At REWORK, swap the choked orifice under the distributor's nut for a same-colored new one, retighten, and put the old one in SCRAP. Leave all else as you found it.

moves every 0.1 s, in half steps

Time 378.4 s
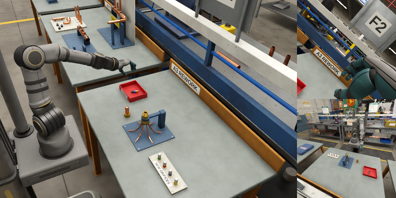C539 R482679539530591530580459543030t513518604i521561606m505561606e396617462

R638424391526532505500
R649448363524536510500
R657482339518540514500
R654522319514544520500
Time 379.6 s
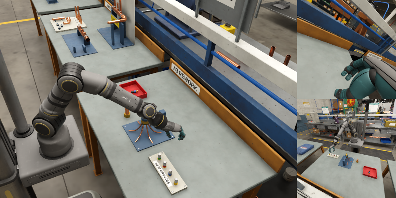C539 R536711449513598515597490478030t513518604i521561606m505561606e440624439

R485594374476516522500e546532503
R484572400480512518500e536526505
R487548430486508512500
R491526460492506508500
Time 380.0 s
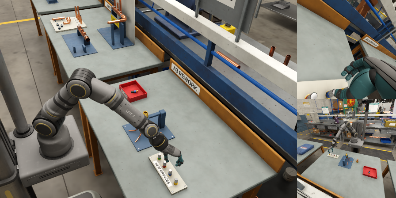C539 R533725429501600502596499471030t513518604i521561606m505561606e447629439

R496510484
hold
R500500500498500500500
hold
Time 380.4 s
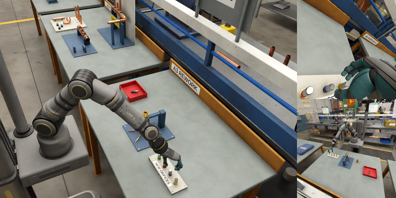C539 R533727427500600500595500469030t513518604i521561606m505561606e447630439

hold
R500514502
R500528504
R500544504
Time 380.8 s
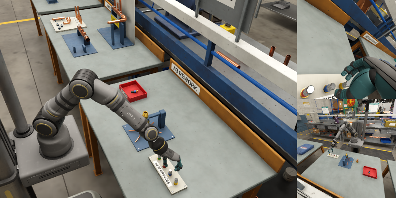C539 R533729428500600500595500470030t513518604i521561606m505561606e448630441

R500548502
R500544502
R500534502
R500522500
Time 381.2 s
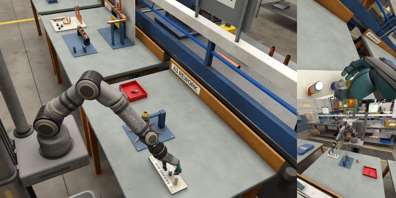C539 R533736428500600500595500470030t513518604i521561606m505561606e453634445

hold
hold
Rt500503500i499495500m500497500
Rt500505500i499493500m500494500
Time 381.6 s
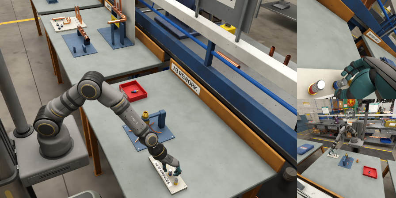C539 R533738428500600500595500470030t513518604i520561606m505561606e453635445

Rt500505500i500493500
Rt500505500i500493500m500494500
Rt500504500i500493500m500494500
Rt500504500i500493499m500494499
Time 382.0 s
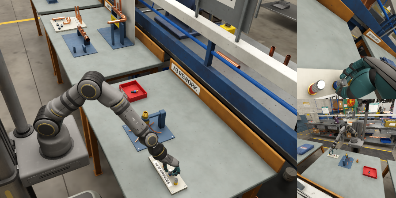C539 R533738428500600500595500470015t513524604i520551606m505553606e453635445

Rt500504500i500493499m500494499
Rt500499500i500498499m500495500
Rm500496500
Rm500495500
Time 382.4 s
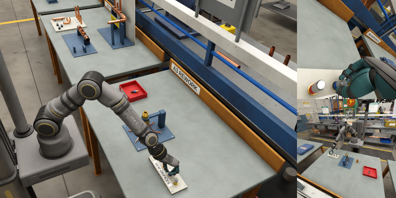C539 R533738428500600500595500470011t512524605i520548605m505547605e453635445

Rt500501500m500497500
Rt501509498i499497499m500499499
Rt501515496i499494498m500497497
Rt502519494i498492497m500494496
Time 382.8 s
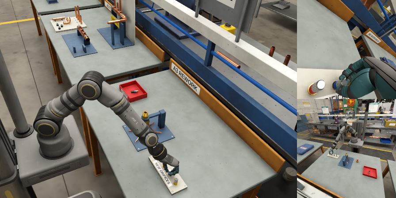C539 R533738428500600500595500470008t513526604i520548605m505546605e453635445

Rt501514496m500494497
Rt501510497i498493498m500495498
hold
hold
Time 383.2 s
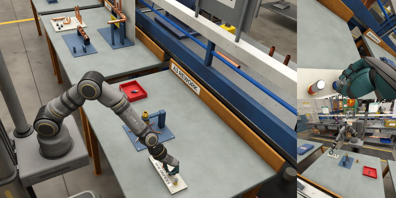C539 R533738428500600500595500470008t513526604i520548606m506546605e453635445

hold
hold
R500500504
hold
hold
